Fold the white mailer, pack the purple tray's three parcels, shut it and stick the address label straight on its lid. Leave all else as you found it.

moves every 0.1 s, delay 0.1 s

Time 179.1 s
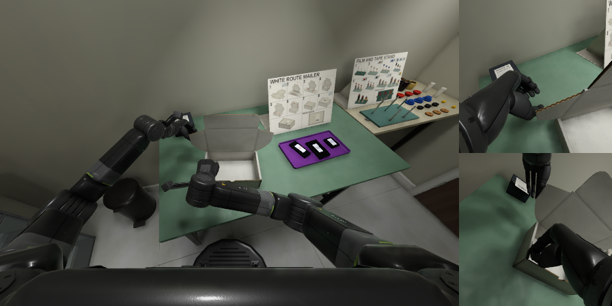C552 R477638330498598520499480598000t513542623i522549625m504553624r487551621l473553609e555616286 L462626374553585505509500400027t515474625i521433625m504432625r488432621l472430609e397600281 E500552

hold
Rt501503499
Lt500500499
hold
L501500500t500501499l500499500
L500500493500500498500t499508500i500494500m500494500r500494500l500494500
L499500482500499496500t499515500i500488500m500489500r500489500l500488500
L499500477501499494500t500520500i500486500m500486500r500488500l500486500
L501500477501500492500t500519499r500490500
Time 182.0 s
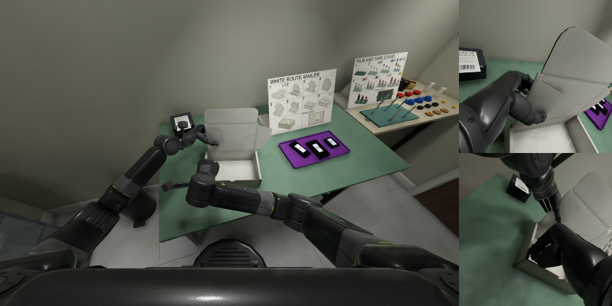C552 R477638330498598520499480598000t513542623i522549625m504553624r487551621l473553609e555616286 L486626373586550507509499400058t515490624i521418625m504417625r488417622l472415609e408612277 E500552

L491501477
L487500475
L482500477500500501500
L478500481500500502500t499499501
L476499488499500506500
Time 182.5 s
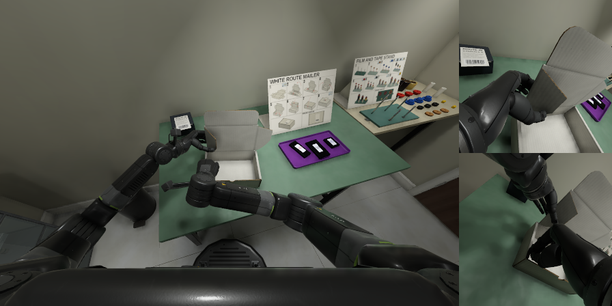C552 R477638330498598520499480598000t513542623i522549625m504553624r487551621l473553609e555616286 L480626363586551508510500400055t515488624i521418625m504417625r488417622l472415609e400612268 E500552

L477498495498500510500t500501500
L479498500499500510500t500502500
L481499501
L487500501
hold
